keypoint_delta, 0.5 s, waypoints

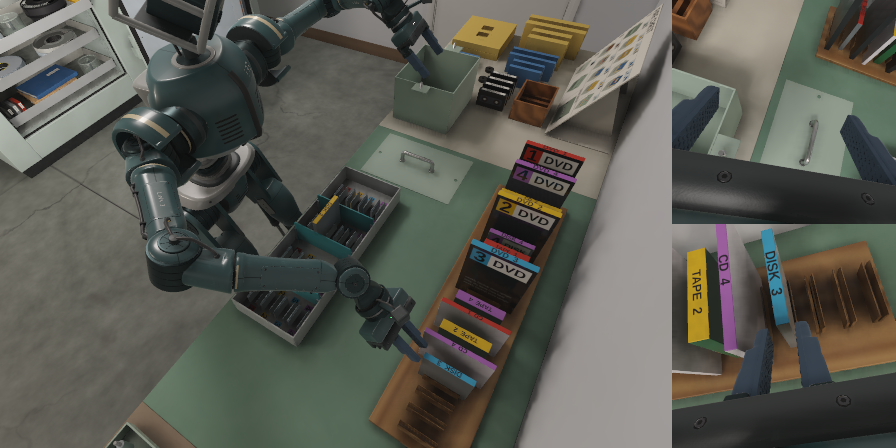R 105 773 274, 59 71 -39, -55 0 -83, 22. L 217 599 997, 63 71 -30, -43 0 -90, 110. Base. Camera 892, -6 79 61, 100 7 0

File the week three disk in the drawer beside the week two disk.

R522527485500500500500500499 L500500500
